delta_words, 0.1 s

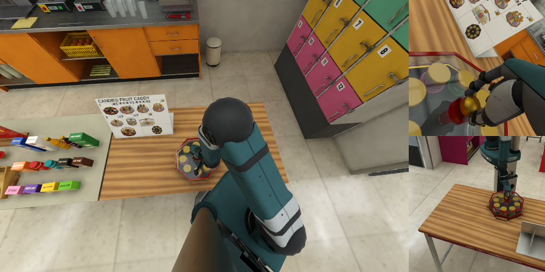R -48 799 230, 0 100 0, -61 0 79, 7, tips 2 31 125, 28 63 126, 6 45 69. Base. Head 40 66. Camera 927, 0 91 41, 100 0 0

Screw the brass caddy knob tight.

R right 0 tipaway 0 close 7t513509497i492489495m500500500 B500500500
